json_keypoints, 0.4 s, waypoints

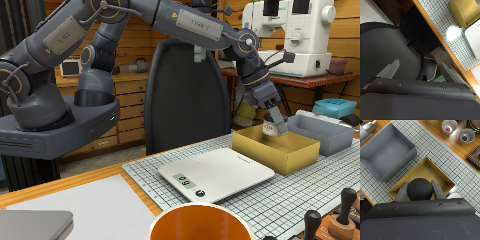R 742 -125 97, 50 4 -87, 10 -100 0, 57. L 506 93 246, 0 0 -100, 0 -100 0, 110. Camera 621 -782 305, -20 93 -31, 98 21 0
{"right": {"points": [682.4, -130.4, 200.6, 738.3, -86.9, 96.5, 745.7, -163.1, 96.8]}, "left": {"points": [505.9, 93.2, 365.7, 505.8, 28.3, 245.6, 505.6, 158.3, 245.7]}}

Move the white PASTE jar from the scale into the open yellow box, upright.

{"right": {"points": [682.0, -131.1, 192.9, 738.5, -92.2, 88.8, 745.0, -158.9, 89.0]}, "left": {"points": [505.7, 92.9, 365.1, 505.6, 28.0, 245.1, 505.5, 158.0, 245.2]}}
